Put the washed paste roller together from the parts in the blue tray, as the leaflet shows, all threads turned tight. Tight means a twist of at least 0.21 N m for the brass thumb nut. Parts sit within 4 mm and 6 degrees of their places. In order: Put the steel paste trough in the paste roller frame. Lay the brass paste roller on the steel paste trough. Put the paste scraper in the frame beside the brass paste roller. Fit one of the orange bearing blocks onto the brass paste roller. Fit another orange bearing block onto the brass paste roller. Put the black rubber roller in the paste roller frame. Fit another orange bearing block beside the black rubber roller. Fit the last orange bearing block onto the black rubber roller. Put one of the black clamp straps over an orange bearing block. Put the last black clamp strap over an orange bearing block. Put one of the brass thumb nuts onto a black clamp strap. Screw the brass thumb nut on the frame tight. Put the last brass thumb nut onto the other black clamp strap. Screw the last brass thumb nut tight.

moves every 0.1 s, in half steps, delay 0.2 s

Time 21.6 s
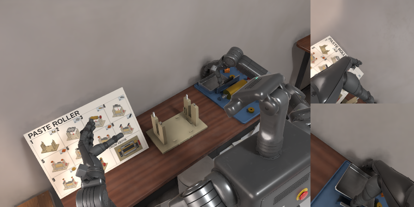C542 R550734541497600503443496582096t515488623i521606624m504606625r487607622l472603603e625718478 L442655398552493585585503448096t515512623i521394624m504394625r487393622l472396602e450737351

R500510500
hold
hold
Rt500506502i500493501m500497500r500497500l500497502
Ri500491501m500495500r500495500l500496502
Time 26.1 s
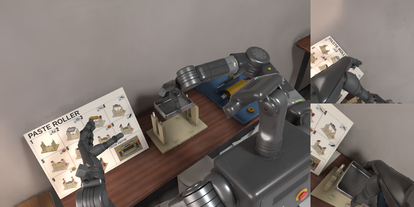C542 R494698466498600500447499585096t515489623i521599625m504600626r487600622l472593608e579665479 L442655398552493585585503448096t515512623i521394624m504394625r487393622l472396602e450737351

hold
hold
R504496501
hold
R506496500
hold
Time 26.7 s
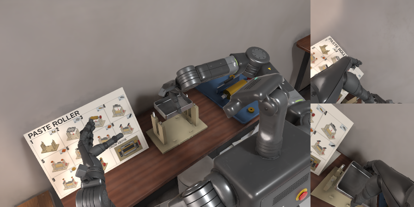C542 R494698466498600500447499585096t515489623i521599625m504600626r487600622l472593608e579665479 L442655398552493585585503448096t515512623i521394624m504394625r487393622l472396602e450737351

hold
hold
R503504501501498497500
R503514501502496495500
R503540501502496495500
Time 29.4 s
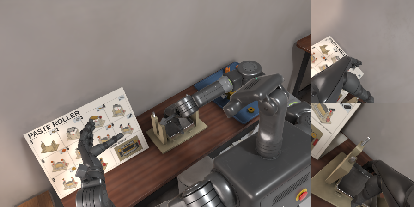C542 R495733466506600504446500584096t514489623i522599625m504600626r488600622l472593608e577682480 L442655398552493585585503448096t515512623i521394624m504394625r487393622l472396602e450737351

R501500497499500503500
R504502499498500505500
R504504501496500508500
R504504501496500506500
hold
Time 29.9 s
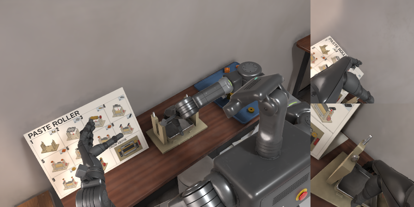C542 R495735466504600503446499584096t514489623i522599625m504600626r488600622l472593608e578684481 L442655398552493585585503448096t515512623i521394624m504394625r487393622l472396602e450737351

R504500501498500501500t501537504i499477501
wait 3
Rt500518504i500489502m500495500r500497500
Rt499500500i500500501m500500501r500500501
R502500499t500499500i500501500m500501500r500501500l500501500
Rt500499500i500501500m500501500r500502500l500502499
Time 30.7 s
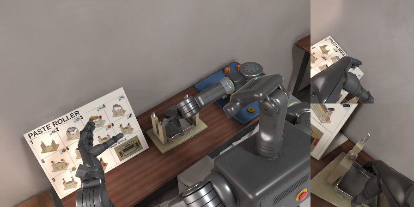C542 R495735466502600502446499584096t514486622i522601625m504601626r488601622l472593608e579685481 L442655398552493585585503448096t515512623i521394624m504394625r487393622l472396602e450737351

R502500499i500501500m500502500r500502500l500503499
Ri500502500m500503500r500503500l500504498
Ri500502500
Rt500502501
Rr500501500l499503499
hold
R502490499
R502478499
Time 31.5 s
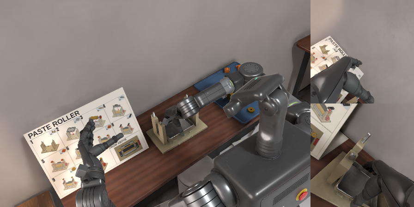C542 R495735466502600501446500584096t515486622i522604624m504604626r487605622l472595607e579685481 L442655398552493585585503448096t515512623i521394624m504394625r487393622l472396602e450737351

R502454499e499472498
R502430499m500501500r500501500l500501500e502460499
R504408501i500503499l500505497e501448497
R507400502i500502500m500502500r500501500l500507496e503448497
R521402512503500501500t500510501i499490501m500495499r500495500l501495502e522446501
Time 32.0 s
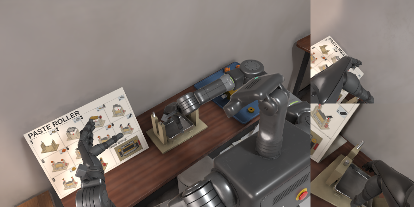C542 R495726466502600502446500584096t515488623i522604624m504605626r487606622l472597606e579678481 L442655398552493585585503448096t515512623i521394624m504394625r487393622l472396602e450737351

R545412526503500503500t500516502i499483502m500489500r500489500l500495503
R573428544506498504500t500514501i500489501m500488500r500489500l500495502
R592450556506498506500t500505500i500497500m500489500r500489500l500498501
R603464563509500507500t500503500i500497500m500495500r500496500
R606470564509500507500t500502500i500499500m499500500r500496500
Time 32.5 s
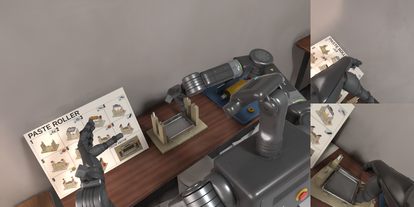C542 R504705472500600504446496584075t515503625i521592626m504594625r487595622l473593608e592669484 L442655398552493585585503448096t515512623i521394624m504394625r487393622l472396602e450737351

R606474564508500506500t501513500i500495500m500499500e625504505
R606480566508498506500t500499500i500501500m500499500e628510495
R606492566508498506500t500507500i500496500m500496500e631516486
R606504566508498506500t500494500i500501500m500499500
R604520565508500506500
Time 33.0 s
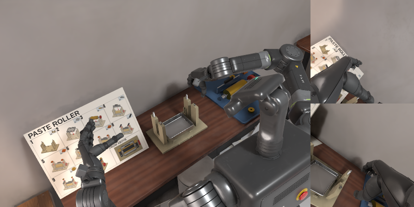C542 R529699489494599512445487583066t515508625i521589626m504590625r487590622l473592608e623672485 L442655398552493585585503448096t515512623i521394624m504394625r487393622l472396602e450737351

R601534564508500506500
R598544561506500506500
R595552560506500506500
R595558558508500506500
R593562558508498506500
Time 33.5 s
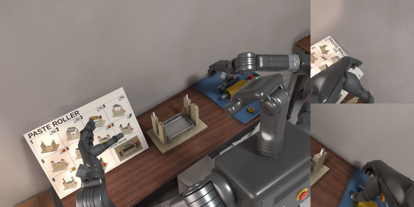C542 R553706505489598518446479581070t515505625i521589626m504589625r487590622l473592608e652681475 L442655398552493585585503448096t515512623i521394624m504394625r487393622l472396602e450737351

R590560555508498506500
R584554553506500506500
R569544544506500506500
R547530532
R528518518
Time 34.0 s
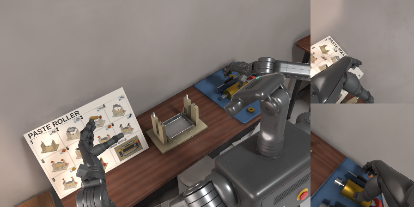C542 R572719517485596523446472579070t515504625i521589626m504589625r487590622l473592608e668686462 L442655398552493585585503448096t515512623i521394624m504394625r487393622l472396602e450737351

hold
hold
hold
hold
hold
R497498499
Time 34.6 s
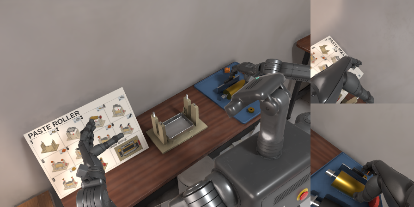C542 R579724522483595525446470579070t515504625i521589626m504589625r487590622l473592608e672686458 L442655398552493585585503448096t515512623i521394624m504394625r487393622l472396602e450737351

R496500499
hold
hold
R500498500
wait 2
R500508500503502501500
R500520500
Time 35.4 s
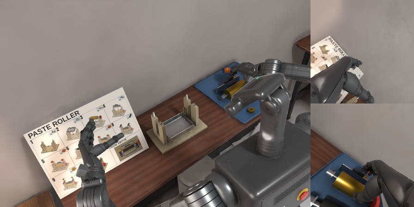C542 R578724522483595525446470579070t515504625i521589626m504589625r487590622l473592608e671686458 L442655398552493585585503448096t515512623i521394624m504394625r487393622l472396602e450737351

R500534500
R500540500
R500544500500502500500
R500542500
R500534500
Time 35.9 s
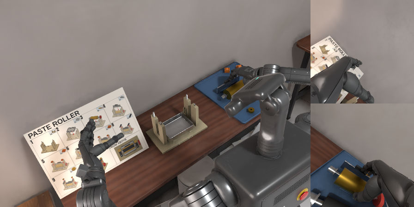C542 R578732522483595526448469579070t515504625i521589626m504589625r487590622l473592608e671687458 L442655398552493585585503448096t515512623i521394624m504394625r487393622l472396602e450737351

R500528500
R499518503
Rm500502500
Rm500503500
Rm500499500r500498500l500498501
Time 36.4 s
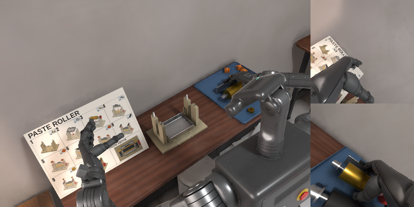C542 R578737522483595526448468579069t515505625i521589626m504588625r487590622l473592608e671688458 L443655398552493585585503448096t515512623i521394624m504394625r487393622l472396602e450737351

Rt500503500i500497500m500495500r500496500l500495501
Rr500496500
Rm500495500r500495500l500495500
Rt500504500i500497500m500495500r500495500l500496500
Rm500495500r500495500l500496500
Ri500497500m500495500r500495500l500496500
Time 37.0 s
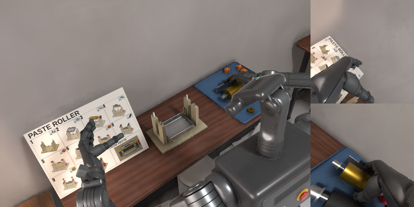C542 R578737522483595526448469580064t515505625i521586626m504581625r488583622l473584609e671688459 L442655398552493585585503448096t515512623i521394624m504394625r487393622l472396602e450737351

Rt500504500i500497500m500501500r500495500l500496500
Rt500505500i500496500m500502500r500495500l500496500
Ri500496500m500502500r500495500l500496500
Rt500505500i500496500r500500499l500496500
Rt500505500i500495500l500496500
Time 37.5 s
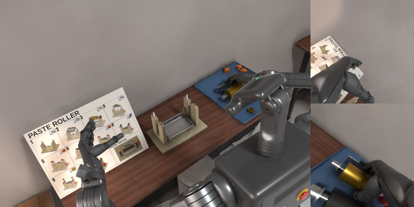C542 R578737522483595526448469579057t515508624i521581626m504580625r488577622l473578609e671688459 L442655398552493585585503448096t515512623i521394624m504394625r487393622l472396602e450737351

Rt500506500i500495500l500496500
Rt501501500i500494500l500501500
R500500500t501501500i500498500r500501500l500501500
R500500500500500500500t501513499i500494499m500497499r500499500l500499500
Rt502526496i500487497m500493499r500498500l500499500
Rt503535492i499482495m500491498r500496500
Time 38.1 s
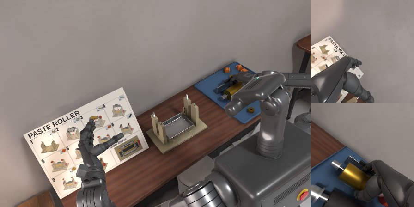C542 R578737522483595526448469579053t515510624i521576626m504580625r487578621l473577609e671688459 L442655398552493585585503448096t515512623i521394624m504394625r487393622l472396602e450737351

Rl500498500
Rt502535491i499480495m500492498r500496500
hold
Rr501495499l500497500
hold
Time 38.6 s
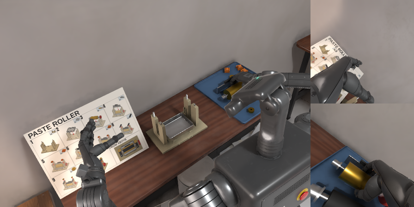C542 R578738522483595526448469579047t515514624i521575625m504576625r488577621l472576609e671688459 L442655398552493585585503448096t515512623i521394624m504394625r487393622l472396602e450737351

hold
R500486500
R497472497
R481450488
R463432475e488488515
R444414461e476486528
R435410455e465484538
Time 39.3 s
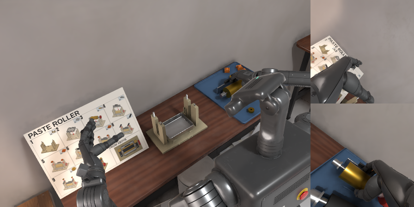C542 R575731520483595526448469579047t516514624i520575625m504576625r488576621l472576609e670688460 L443655398552494585585503448096t515512623i521394624m504394625r487393622l472396602e450737351

R429410451t500534491r500496500l501497500e457488545
R430410453e445480549
R429408451
R430410453
R429414451
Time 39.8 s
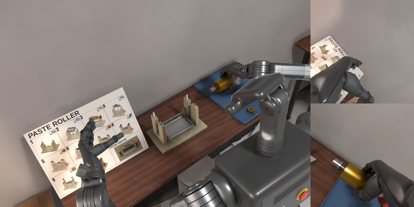C542 R559710509483595526448469579047t516514624i520575625m504576625r488576622l473575609e659683470 L442655398552494585585503448096t515512623i521394624m504394625r487393622l472396602e450737351

R427418450
R421426445t499534491r500495499l501498500e410456545
R416438443499500503500e399454538
R413456440e397458532
R407470435e387464527
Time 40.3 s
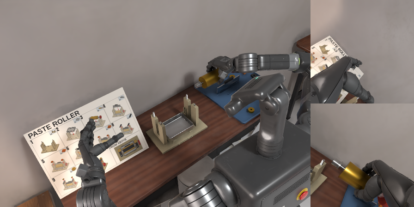C542 R542694498483595526448469579047t516514624i520575625m504576625r487576622l473575609e642677479 L442655398552493585585503448096t515512623i521394624m504394625r487393622l472396602e450737351

R406490433e382472521
R405502434500498500500e379482513
R406514433t498534491e379490505
R409522435e382492497
R410526437e384496490
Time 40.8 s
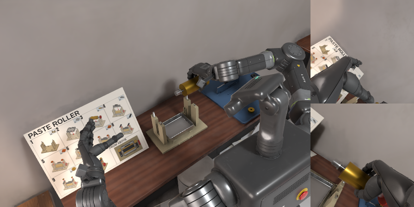C542 R517692482482595525447469579047t515514624i520575625m504576625r487576621l473575609e609669485 L442655398552493585585503448096t515512623i521394624m504394625r487393622l472396602e450737351

R415530441501500502500e395504486
R434544451e417516487
R458554466e444524490
R481550483e471522495
R495534493
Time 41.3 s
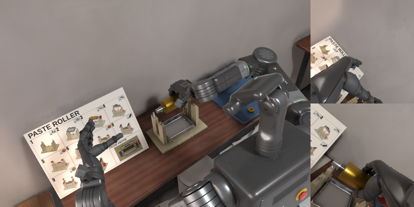C542 R499702469482595525448469579047t514513624i520574625m504576625r487576621l473576609e586671482 L442655398552493585585503448096t515512623i521394624m504394625r487393622l472396602e450737351

hold
R503502497
hold
R504494499
hold
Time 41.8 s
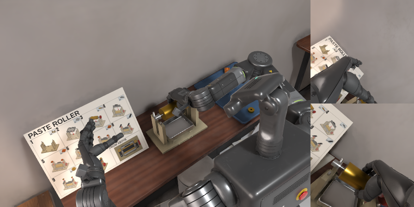C542 R498708468481595525448469579047t514513624i520574625m504576625r487576621l473576609e585673482 L442655398552493585585503448096t515512623i521394624m504394625r487393622l472396602e450737351

hold
R504494501501502497500
R505494502504504492500
R507496502507506489500
R506498500507504489500
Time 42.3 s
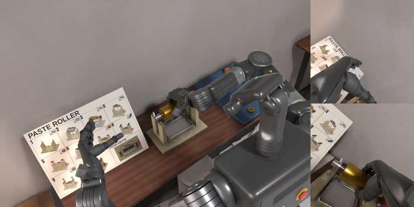C542 R498708469484595526448469580047t514513624i520574625m504576625r487576621l473576609e584673482 L442655398552493585585503448096t515512623i521394624m504394625r487393622l472396602e450737351

R506502500505502490500
R504506501
R504506499501500497500
R501506497
R499500496
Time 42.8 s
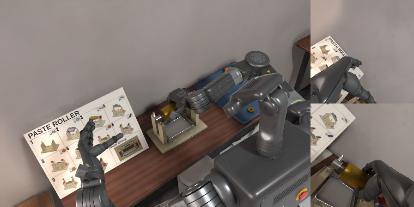C542 R499709469490595530447470579047t514513624i520574625m504576625r487576621l473576609e582672481 L442655398552493585585503448096t515512623i521394624m504394625r487393622l472396602e450737351

R499498496499500503500
R501498496498500505500
R504500499496500508500
R504502499494500508500
R504506501496500508500
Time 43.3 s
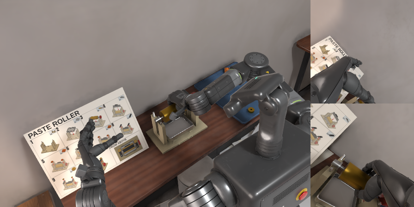C542 R498711469488595529448469580047t514513624i520574625m504576625r487576621l473576609e582674481 L442655398552493585585503448096t515512623i521394624m504394625r487393622l472396602e450737351

R506508500
R506508500
hold
hold
hold
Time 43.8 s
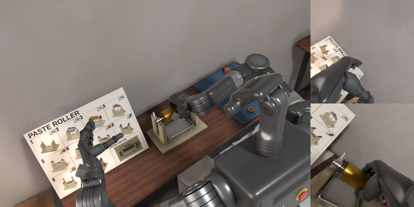C542 R498714469485595527449469580047t514513624i520574625m504576625r487576621l473576609e583676482 L442655398552493585585503448096t515512623i521394624m504394625r487393622l472396602e450737351

hold
hold
R506494498i500481496m501493499l500498500
hold
R506494498
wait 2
R506502498498500501500
R506512500
R506528500e501514502
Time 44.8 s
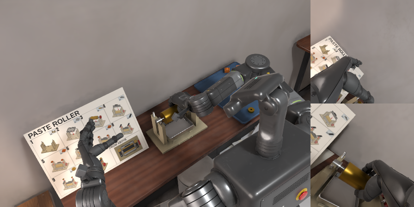C542 R499714469485595527449469580047t514513624i521575626m504576625r487576621l472576609e584676482 L442655398552493585585503448096t515512623i521394624m504394625r487393622l472396602e450737351

R506542498e496520499
R506550498e496526499
R506552498e496528499
R506550498e496530499
R504544499e496526499
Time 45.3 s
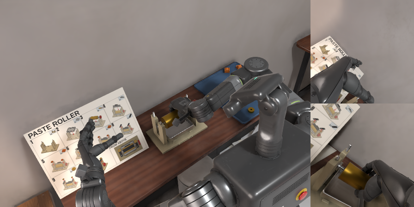C542 R499724469485595527449469581047t514514624i521575626m504576625r487577621l473576609e584682483 L442655398552493585585503448096t515512623i521394624m504394625r487393622l472396602e450737351

R504532499e497520499
R506520498e497512499
Re500506500
hold
hold
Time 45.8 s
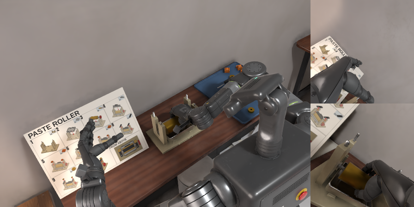C542 R499732469484595527449469580047t514514624i521575626m504576625r487577621l473576609e583686483 L442655398552493585585503448096t515512623i521394624m504394625r487393622l472396602e450737351

R504502501t498526495i500485497m500494498r501496499l500498500
Rt499509499i500495499m500498499r500499500l500499500
Rt500499500i500501500m500501500r500501500l500501500
Rt500499500i500501500m500501500r500501500l500501500
Rt500499500i500502500m500502500r500502500l500502500
Rt500498500i500502500m500503500r500503500l500503500
Rt500496500i500506500m500506500r500505500l499507500
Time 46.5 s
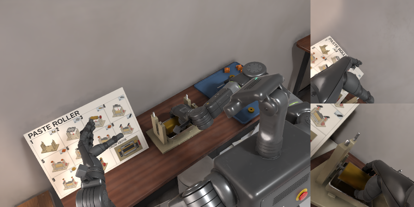C542 R499732469485595527449469581051t515511624i521577626m504577625r487578621l473578609e583686483 L442655398552493585585503448096t515512623i521394624m504394625r487393622l472396602e450737351

Rt500493500i500510500m500510500r500510500l500509500
Rt500495500m500507500r500507500l500506500
Rt500497500
R504496499
R504486499t501499500l500501500
